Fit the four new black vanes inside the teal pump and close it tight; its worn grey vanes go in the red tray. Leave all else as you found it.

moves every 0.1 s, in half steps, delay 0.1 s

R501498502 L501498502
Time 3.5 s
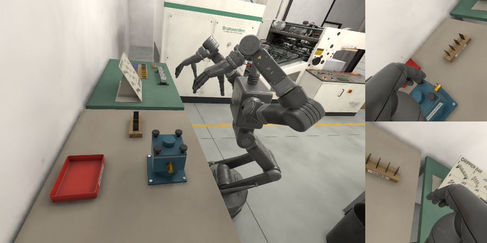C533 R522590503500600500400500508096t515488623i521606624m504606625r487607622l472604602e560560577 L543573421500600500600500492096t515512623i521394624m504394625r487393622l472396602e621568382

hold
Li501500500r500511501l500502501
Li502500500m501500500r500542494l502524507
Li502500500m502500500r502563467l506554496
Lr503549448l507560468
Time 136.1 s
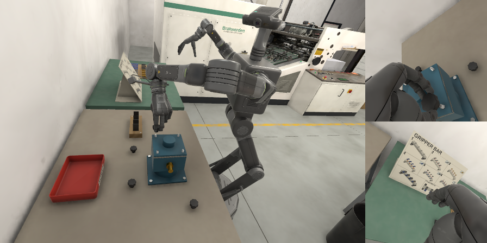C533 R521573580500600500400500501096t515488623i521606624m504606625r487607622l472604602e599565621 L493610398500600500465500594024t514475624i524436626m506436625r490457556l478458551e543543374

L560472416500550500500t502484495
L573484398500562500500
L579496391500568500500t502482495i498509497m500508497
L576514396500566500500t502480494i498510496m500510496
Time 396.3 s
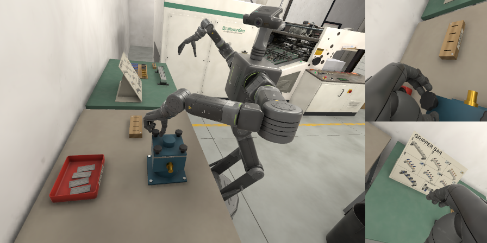C533 R521572579500600500400500501096t515488623i521606624m504606625r487607622l472604602e599564621 L493618399499600500587500450037t515479624i524428625m506428625r490459566l479461559e580559348

L499498498500422500500
L497500499500418500500
L496500499500414500500
L496498501500402500500
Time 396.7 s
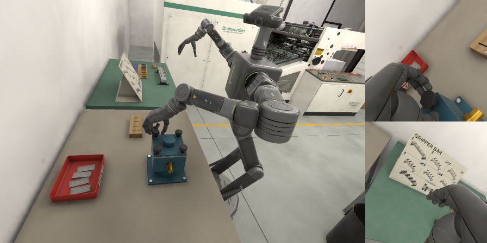C533 R521573580500600500400500501096t515488623i521606624m504606625r487607622l472604602e599564621 L493618399500600500600500507037t515479624i524428625m506428625r490459566l479461559e578560348

L498498501500392500500
L497500499500386500500
L497500499499380498500e395480565
L498500501499378498500
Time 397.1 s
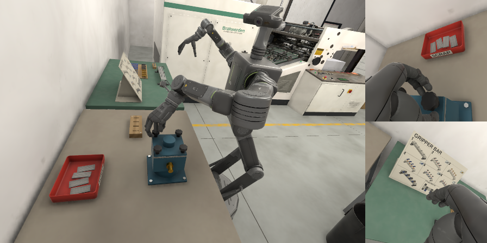C533 R521573580500600500400500501096t515488623i521606624m504606625r487607622l472604602e599564621 L492618399499600501564500577037t515479624i524428625m506428625r490459566l479461559e561556356

L500498500499380496500t500499500i500501500m500502500e415480571
L502500499499380496500t500495500i500505500m500505500e427458575
L502498499499382498500e441458571
L500496500500420500500t500496500i500505500m500505500
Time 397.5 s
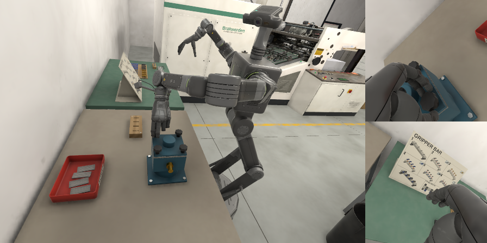C533 R521573580500600500400500501096t515488623i521606624m504606625r487607622l472604602e599564621 L492618399500600500480500598031t515476624i524431625m506431625r490459566l479461559e543551370

L501496497500468500500t500496500i500505500m500505500
Lt500499500i499500500m500501500
Lt501494498i499502499m500503498r500500499
L502498499500504500500t502485496i499506498m500506497r500500497l500500498
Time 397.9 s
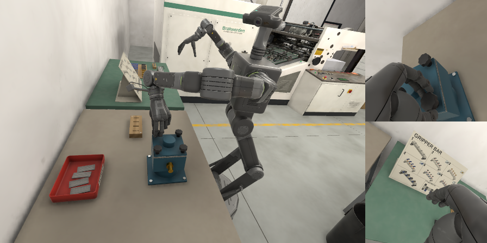C533 R521573580500600500400500501096t515488623i521606624m504606625r487607622l472604602e599564621 L492618399500600500457500590028t515475625i524433625m506433626r490459566l479461559e539549375

L502500499500540500500t502478493i499510497m500509496l501500497
L501498497500586500500t502479494r500500497e531484471
L501498497500612500500i499510497m500510496r500500497l501499497
L501498497500620500500m500509497
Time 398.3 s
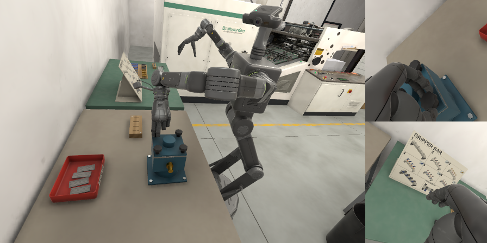C533 R521573580500600500400500501096t515488623i521606624m504606625r487607622l472604602e599564621 L492618399500600500498500600024t515473624i524434625m506434625r490459562l479461557e542547372

L501498497500620500500t501480494r500500497l500500498e580508433
L499500498500620500500l500500498e594530426
L499498498500616500500r499500497l500500498
L501498497500612500500
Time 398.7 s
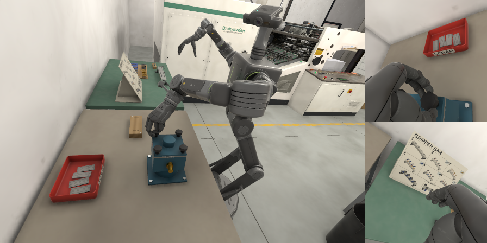C533 R521573580500600500400500501096t515488623i521606624m504606625r487607622l472604602e599564621 L492618399500600500576500565024t515473624i524434625m506434625r491460559l479460554e559550358

L500498500501602502500r500499498l500499498
L500498500501592502500
L500498500502584499500
L500500500502578499500r499499499l500499499e531506490
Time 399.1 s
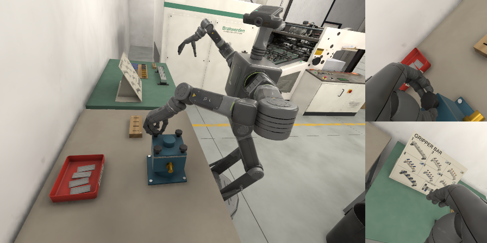C533 R521572579500600500400500501096t515488623i521606624m504606625r487607622l472604602e599564621 L492618399500600499600500497024t515472624i524434625m506434625r490459557l479459551e577558349

L500500500500576500500
L500498500500574500500
L500498500500574500500
L500498500500576500500
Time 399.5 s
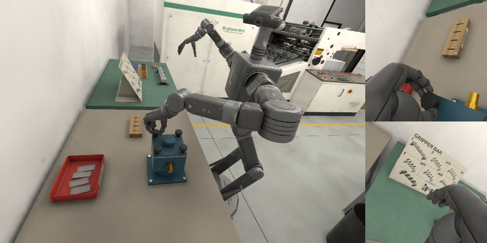C533 R521573580500600500400500501096t515488623i521606624m504606625r487607622l472604602e599564621 L492618399500600500583500444024t515472624i524434625m506434625r490458556l478458551e580559348

L502498499500578500500
L502500499500582500500
L502500499500594500500
L503498501500608500500
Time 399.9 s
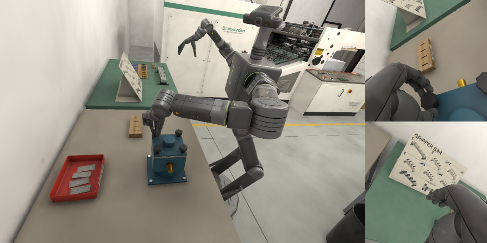C533 R521573580500600500400500501096t515488623i521606624m504606625r487607622l472604602e599564621 L492618399500600500537500407024t515472624i524433625m506434625r490458556l478458551e572559350

L503500501500614500500e405494551
L502500499500620500500
L502498499500622500500e406494569
L504498501497620499500
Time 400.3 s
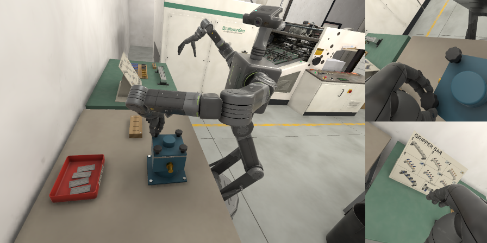C533 R521573580500600500400500501096t515488623i521606624m504606625r487607622l472604602e599564621 L492618399500600501454501411024t515472624i524434625m506434625r490458556l478458551e553559361

L504500501497620499500
L504498499500610500500t501486496i499507498m500507497r500499500e450492554
L504498499500572500500t500496499i500502499m500502499
L504498499498532501500t499500500i500499500m500499500r500501500
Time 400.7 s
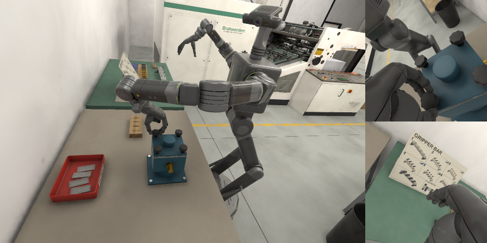C533 R521573580500600500400500501096t515488623i521606624m504606625r487607622l472604602e599564621 L492618399500600501404501473024t516473624i525434625m506434625r490458556l478458551e539558374

L503498497498504501500t499501500i500498500m500498500r500501500
L503498497500482500500t499501500i500498500m500497500
L503500497500438500500t500501500i500497500m500497500
L501500497500400500500t500503499i500497500m500497500e543502455
